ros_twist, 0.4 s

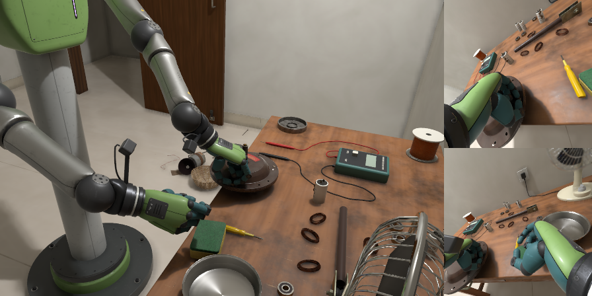R 731 -153 821, 8 86 -50, 100 -7 3, 5, tips 18 33 107, 18 61 108, 6 44 74, -10 40 66, -22 39 59. L 718 17 764, 8 4 -100, -86 -50 -9, 0, tips 17 -35 107, 19 -55 108, 7 -43 74, -9 -40 65, -21 -39 60. Camera 1103 -649 1318, -47 73 -50, 84 54 1

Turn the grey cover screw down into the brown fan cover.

right_twist: {linear: {x: 0.000, y: 0.000, z: 0.000}, angular: {x: 0.00, y: 0.00, z: 0.00}}
right_gripper: {position: 0.005}
right_thumb: {thumb_x: 0.000, thumb_y: 0.000, thumb_z: 0.000}
right_index: {index_x: 0.000, index_y: 0.000, index_z: 0.000}
right_middle: {middle_x: 0.000, middle_y: 0.000, middle_z: 0.000}
right_ring: {ring_x: 0.000, ring_y: 0.000, ring_z: 0.000}
right_little: {little_x: 0.000, little_y: 0.000, little_z: 0.000}
left_twist: {linear: {x: 0.003, y: -0.001, z: 0.002}, angular: {x: 0.01, y: 0.00, z: -0.30}}
left_gripper: {position: 0.000}
left_thumb: {thumb_x: 0.002, thumb_y: -0.027, thumb_z: -0.011}
left_index: {index_x: 0.003, index_y: 0.016, index_z: -0.011}
left_middle: {middle_x: 0.000, middle_y: 0.000, middle_z: -0.006}
left_ring: {ring_x: 0.000, ring_y: 0.000, ring_z: -0.008}
left_little: {little_x: -0.001, little_y: 0.000, little_z: -0.008}
